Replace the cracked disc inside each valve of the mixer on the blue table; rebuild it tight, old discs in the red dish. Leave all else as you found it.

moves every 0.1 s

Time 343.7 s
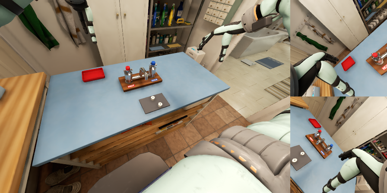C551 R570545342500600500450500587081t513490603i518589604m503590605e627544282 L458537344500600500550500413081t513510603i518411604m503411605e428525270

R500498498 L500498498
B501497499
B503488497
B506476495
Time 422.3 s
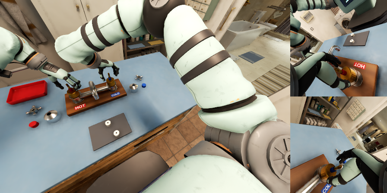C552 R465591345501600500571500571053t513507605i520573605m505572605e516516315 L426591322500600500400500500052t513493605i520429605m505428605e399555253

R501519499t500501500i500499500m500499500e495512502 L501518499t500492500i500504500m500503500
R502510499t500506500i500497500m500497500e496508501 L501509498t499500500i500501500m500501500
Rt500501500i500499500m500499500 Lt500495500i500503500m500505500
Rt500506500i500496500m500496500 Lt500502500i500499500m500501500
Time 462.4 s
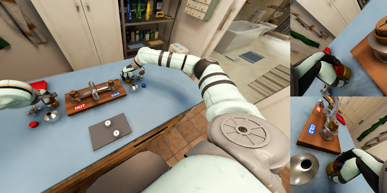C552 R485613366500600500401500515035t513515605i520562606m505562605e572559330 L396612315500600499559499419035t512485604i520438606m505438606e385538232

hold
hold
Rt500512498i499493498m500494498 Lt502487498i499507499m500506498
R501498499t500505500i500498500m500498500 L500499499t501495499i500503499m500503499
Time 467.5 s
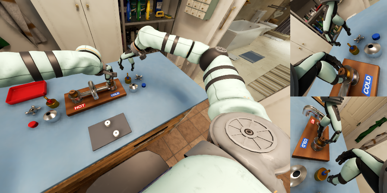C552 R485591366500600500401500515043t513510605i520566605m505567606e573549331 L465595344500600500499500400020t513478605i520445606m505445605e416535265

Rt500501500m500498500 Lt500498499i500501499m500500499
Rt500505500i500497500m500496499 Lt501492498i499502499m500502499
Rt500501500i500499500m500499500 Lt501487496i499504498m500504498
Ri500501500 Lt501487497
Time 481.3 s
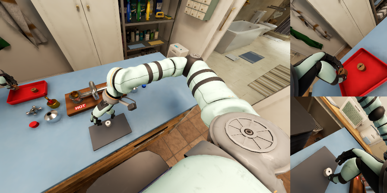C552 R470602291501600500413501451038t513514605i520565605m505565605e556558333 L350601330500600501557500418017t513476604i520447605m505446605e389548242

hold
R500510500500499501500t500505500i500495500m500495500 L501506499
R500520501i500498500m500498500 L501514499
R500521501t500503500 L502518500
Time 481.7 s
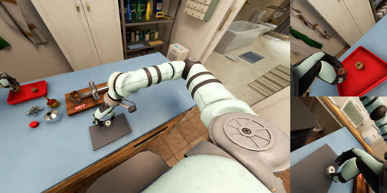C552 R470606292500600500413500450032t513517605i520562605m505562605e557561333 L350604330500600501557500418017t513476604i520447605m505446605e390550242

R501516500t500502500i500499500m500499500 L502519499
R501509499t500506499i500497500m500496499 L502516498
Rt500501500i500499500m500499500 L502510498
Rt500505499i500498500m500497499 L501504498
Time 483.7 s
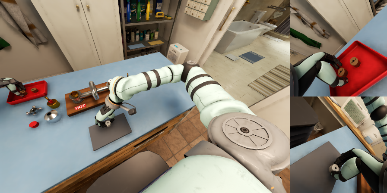C552 R470611292500600500413500450018t513524604i520554605m505554605e557565332 L350613330500600500557499418035t512484604i520437605m505437605e391555244

R501490499t500508498
R500480500500501500500t501509498 L502497498
R496467503500505500500 L502490498e501494502
R490456507500511500500 L502483498
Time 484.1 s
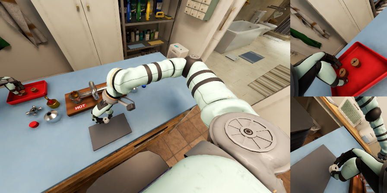C552 R469603293500600500412500453018t513524604i520554605m505555605e556559333 L350611330500600500557499418035t512484604i520437605m505437605e391553244

R484448510500517500500m500496498 L502476498
R480446513500522500500i499495498m500495498 L501472499
R473451518500525500500t501510497i499494498 L501476498
R466460522500526500500t500511497 L502483498
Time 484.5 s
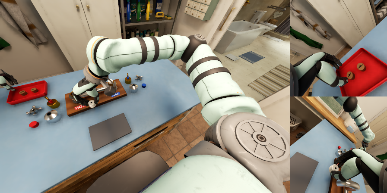C552 R458579301501600499401501488018t513524604i520554605m505554605e549541333 L350600330500600500557500418035t512484604i520437605m505437605e390548242

R459477528500525501500 L502491499
R454495532500524501500 L501496499
R453511532500524500500t501511497
R455523530501524500500
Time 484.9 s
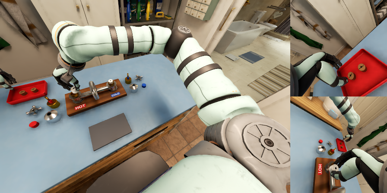C552 R437579314501600498403502525017t513524604i520554605m505554605e534536330 L350599330500600500557499418035t512484604i520437605m505437605e390547242

R462527526502522501500
R470526521502519501500
R483522512501513501500
R495517505501508501500
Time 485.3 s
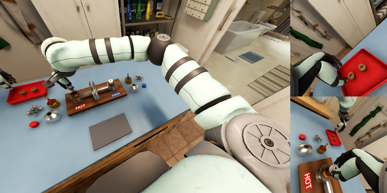C552 R426589322501600499412501548017t513524604i520554605m505554605e521541325 L350599330501600500557499418035t512484604i520437605m505437605e390547242

R501509501501504501500
hold
hold
hold
R501499500
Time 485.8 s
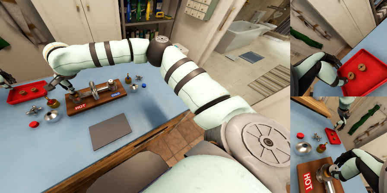C552 R426591322500600500414500550017t513524604i520554605m505554605e520542325 L350599330501600500557499418035t512484604i520437605m505437605e390547242

R501500500
R501504500
R501508501
R501509501
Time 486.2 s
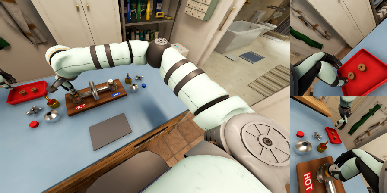C552 R426594323500600500414500550017t513524604i520554605m505554605e520543325 L350599330501600500557499418035t512484604i520437605m505437605e390547242

R501508500
R501505500
hold
hold
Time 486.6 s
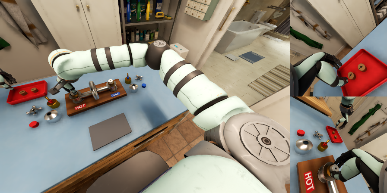C552 R425596323500600499413500550018t513523604i520553605m505553604e519545325 L350599330500600500557499418035t512484604i520437605m505437605e390547242

hold
Rt501509498i500497499m500497499 Lt500503500i500497500m500498500
Rt500503500i500499500m500499500 L504497498t500508500i500492500m500492500
Rt500499500i500501500m500501500 L512495496t500511500i500489500m500489500
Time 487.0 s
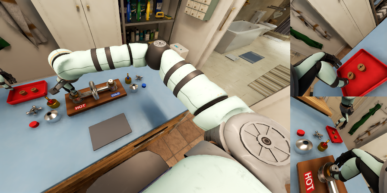C552 R425596323500600499413500550019t513522605i520553605m505554604e519545325 L351599330500600500557499418044t512489604i520432605m505432605e390546242

Rt500499500i500501500 L523493492
R502499500501499500500t500499500i500502500m500502500 L539491487500499500500
Rt500498500i500503500m500503500 L551489483e492475480
Rt500495499i500507500m500506500 L558487481500499500500e495476482
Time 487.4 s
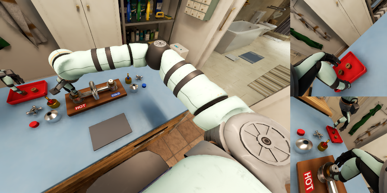C552 R426596323500600500413500549024t512520605i520556605m505556604e520545325 L369596324500600500558500418057t512495604i520426605m505426605e385538233

R502496499t500489499i500512500m500512500 L561489480e498480488
R501487499t500485500i500516500m500516501 L557493481499499499500e500486493
R503475501i500514500m500514500 L551496483499499499500
R511463507500499500500m500509500 L538497488
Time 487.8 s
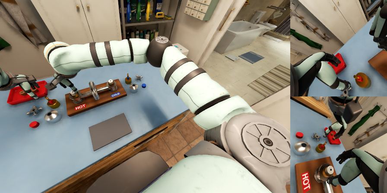C552 R426589324500600500413500549054t512506604i520573605m505572605e520542325 L392594317500600501559501419057t512495604i520426605m505426605e384531228

R522458514500496500500m500504500 L525498492
R536466524500493500500 L513498496
R546480533499492500500
R551492536499491500500 L502499500
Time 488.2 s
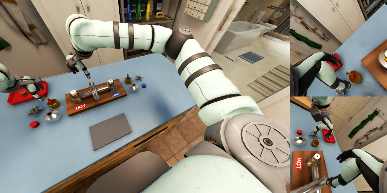C552 R440577334500600500409500542058t512504604i520575605m505575605e535537331 L396593316500600500559500419057t512495604i520426605m505426605e385530228

R552500536500491500500
R551508536500492500500
R550516535500492499500 L501498499
R549521534500492499500
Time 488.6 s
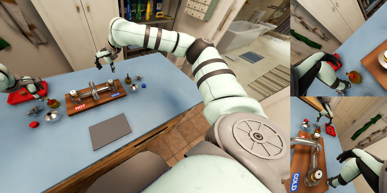C552 R464582352500600500404500528058t512504604i520575605m505575605e557543333 L396594316500600500559500419057t512495604i520426605m505426605e384530228

R547523533500492500500
R543523531500492500500
R538520527500493499500
R528514519500495499500
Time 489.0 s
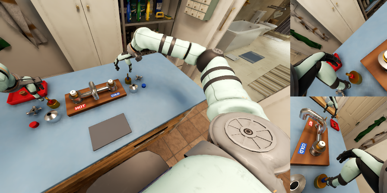C552 R481591363500600500402500518058t512504604i520575605m505575605e571550332 L396593316500600500559500419057t512495604i520426605m505426605e384530228

R517508511
R507503504
hold
hold
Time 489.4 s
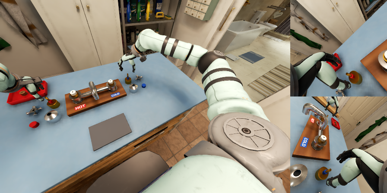C552 R485594367500600499401500516058t512504604i520575605m505575605e573552331 L396594316500600500559500419057t512495604i520426605m505426605e384530228

R500498499501499500500
hold
R501499498500500500500 L500499499
hold
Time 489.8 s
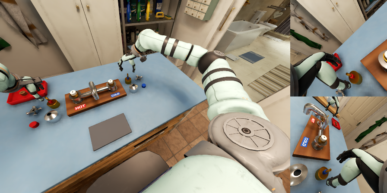C552 R485594367500600500401500515058t512504604i520575605m505575605e573552331 L396594316500600500559500419057t512495604i520426605m505426605e384530228

R500498499
L500499499
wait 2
R500506498t500505500i500495500m500495500 L501506499500499500500t500499500i500501500m500501500
R499515498i500497500m500498500 L502515499t500494500i499503500m500502500
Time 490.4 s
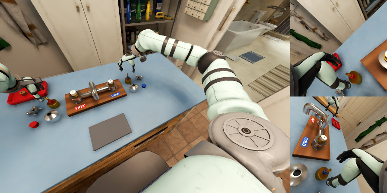C552 R485595367500600500401500515057t512504604i520574605m505574605e573553331 L396595316500600500559500419057t512495604i520426605m505426605e384531229

R499522498t500502500m500498500 L501522499t500497500i500503500
R499525499t500502500i500499500m500499500 L500525499t500497500i500502500
R500527499t500506500i500496500m500496500 L500527498t501493500i500504500m500504500
R500525499t500501500i500499500m500499500 L501526498t500499500i500501500m500501500
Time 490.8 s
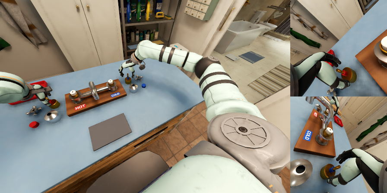C552 R485606367500600500401500515049t512509604i520570605m505571605e573559331 L396607316500600500559500420049t513491604i520429605m505428605e384537231

R500519498t500506500i500496500m500497500e497508500 L501519499t500495500i500504500m500503500
R501512498t500498500i500501500m500499500 L501512499t500502500i500500501m500501500e501506504
R501505499m500499500 L500506499t500502500i500499500
Ri500501500m500501500 L500500499i500499500
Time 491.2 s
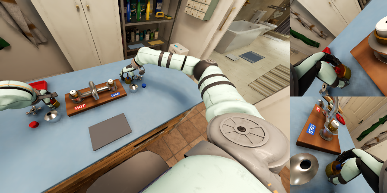C552 R485613366500600500401500515046t512510605i520569605m505569605e572561330 L396613316500600500559500420046t513489604i520431606m505430605e384540232

Rt500499500
hold
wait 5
Rt500505500i500495500m500495500 Lt500495500i500505500m500505500
hold
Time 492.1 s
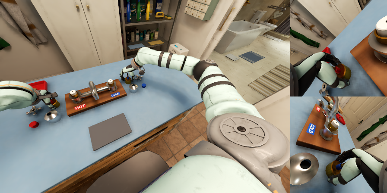C552 R485613367500600500401500515044t512511605i520567605m505568605e572561330 L396613316500600500560500420043t513489605i520433605m505433605e384540232

Rt500505500i500495500m500495500 Lt500495500i500505500m500505500
Rt500504500i500495500m500495500 Lt500501500i500505500m500505500
Rt500499500i500495500m500495500 Lt500501500i500505500m500505500
Ri500501500m500495500 Li500501500m500501500
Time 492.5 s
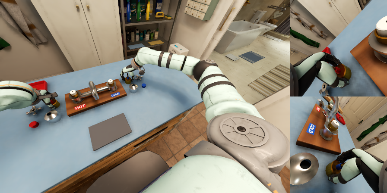C552 R485613367500600500401500515038t512512605i520563605m505562605e572561330 L396613316500600500560500420038t513489605i520438605m505438606e384540232

R500498498t500504500i500499500m500499500 Lt500492499i500501499m500501499
Rt501512498i500497499m500499499 Lt501486498i499503499m500503498
Rt501516497i499494499m500497498 Lt501483497i499506499m500506498
Rt501511498i499496499 Lm500507498
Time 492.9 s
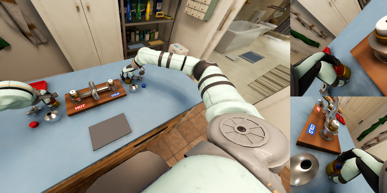C552 R485613366500600500401500515035t513515604i520563605m505563605e572561330 L396613316500600500560500420035t513485604i520437605m505437605e384540232

R500493499t501510498i499493499m500494498 L500494499i499508499m500509498
R500485499t501510499m500494499 L500485499
R499474497500496500500t501511498 L503474499501496500500m500508498
R496462493500489500500t501512498 L508462500501489500500t501485497
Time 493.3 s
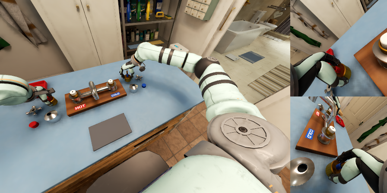C552 R485607366500600500401500513035t513515604i520563605m505562605e573558330 L396607316500600500562500421035t513485604i520437605m505438605e384537231

R490455487500478500500t501514498i499493499m500494499 L517456502500477500500
R483455479500464500500t501515497i499492499m500493498 L528455505499463500500e530465536
R475463472500454500500 L538462508499455500500
R469476467500452500500t501515497 L546475510499453501500
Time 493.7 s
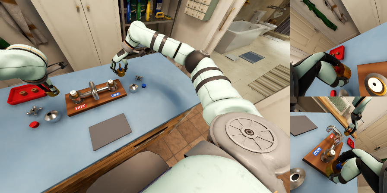C552 R475589356500600500411500455035t512515604i520563605m505562605e560553333 L410589319501600500595499469035t513485604i520437605m505438605e396523244

R469487465499456500500 L546486509500456501500
R472492468500463500500 L541491507500463501500
R480497476500473500500 L529497504500473500500e548494528
R491503487500482500500 L515504500500482500500e534497517
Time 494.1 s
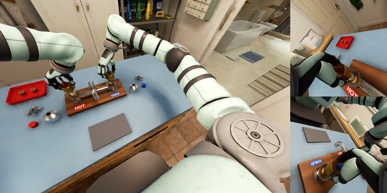C552 R465586344500600499444499417035t512515604i520563605m505562605e540552332 L425587321500600500598500519035t513485604i520437605m505438605e420515260

R497505495500490500500 L505505499500490500500e520500510
R499501498
hold
hold
hold
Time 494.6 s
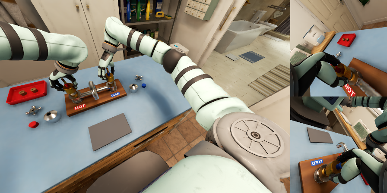C552 R465588344500600499449499414035t512515604i520563605m505562605e537553331 L426589322500600500597500524035t513485604i520437605m505438605e425515263

hold
R501498498
hold
hold
L499498498
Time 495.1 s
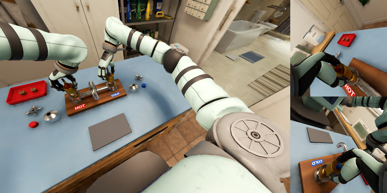C552 R465588344500600499449499414035t512515604i520563605m505562605e537553331 L426589322500600500597500524035t513485604i520437605m505438605e425515263

hold
hold
R500502498 L501502499
R499507497501500500500 L502506499
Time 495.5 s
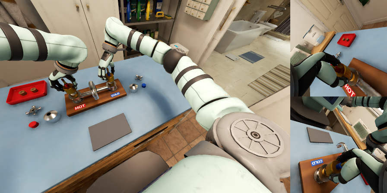C552 R465589344500600500449500414035t512515604i520563605m505562605e537553331 L425589322500600500597500524035t513485604i520437605m505438605e425515263

R500509497 L501507499
R500509498 L500508499
R500508498 L500508498
R501507498 L500507498
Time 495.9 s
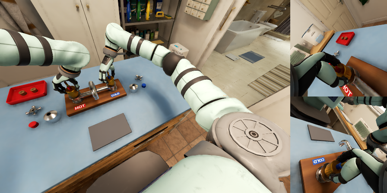C552 R464593344500600500449500414035t512515604i520563605m505562605e537556331 L426593322500600500597500524035t513485604i520437605m505438605e425517264

L500504498
R500500498
hold
hold
